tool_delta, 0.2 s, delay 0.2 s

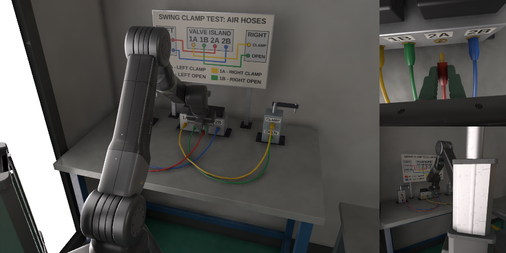R 50 661 1132, 13 91 40, 95 0 -30, 15. Base. Camera 1562, -1 49 87, 100 2 0

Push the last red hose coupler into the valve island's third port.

R505500502500500500486 B500500500
